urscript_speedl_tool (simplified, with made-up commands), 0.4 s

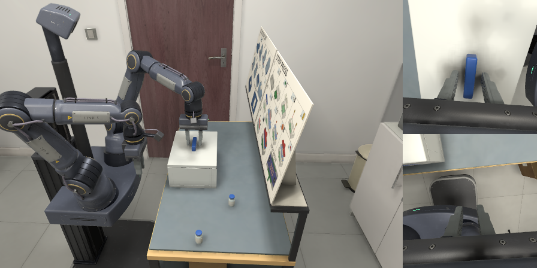R -231 620 782, 0 100 1, -7 1 -100, 23. L -41 628 960, -1 100 0, -100 -1 6, 39. Base. Camera 774, -1 52 85, 100 2 0

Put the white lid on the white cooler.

right: speedl(in_tool([0.000, 0.000, 0.000, 0.00, 0.00, 0.00]), a=5)
right: rq_move(201)
left: speedl(in_tool([-0.058, 0.061, -0.133, 0.00, 0.00, 0.00]), a=5)
left: rq_move(166)
set_base([0.000, 0.000, 0.000])
